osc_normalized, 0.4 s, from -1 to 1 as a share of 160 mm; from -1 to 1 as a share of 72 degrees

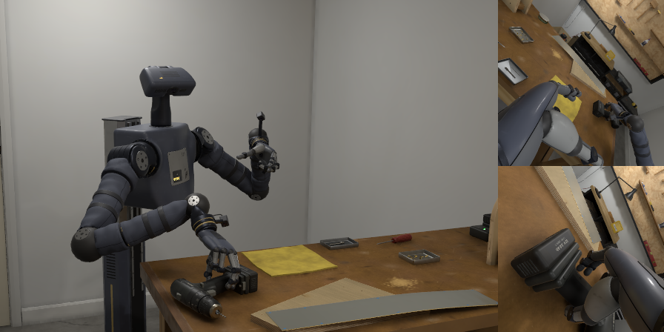R 496 -441 34, 5 -36 -93, 95 -26 15, 60, tips 15 9 124, 24 83 125, 6 84 125, -10 40 66, -22 39 59. L 384 45 265, -15 -96 -23, -97 10 20, 96, tips 15 12 123, 23 -106 124, 6 -106 125, -10 -40 66, -21 -39 60. Camera 1151 -1770 612, -39 90 -18, 92 40 2

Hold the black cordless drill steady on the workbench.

[0.001, -0.006, -0.025, 0.000, 0.000, 0.000, 0.42, 0.002, 0.048, -0.002, -0.005, -0.094, 0.000, 0.000, -0.089, -0.002, 0.000, -0.003, 0.001, 0.000, 0.000, 0.000, 0.000, 0.000, 0.000, 0.000, 0.000, 0.000, -1.00, 0.000, 0.000, 0.000, 0.000, 0.000, 0.000, 0.000, 0.000, 0.000, 0.000, 0.000, 0.000, 0.000, 0.000, 0.000]
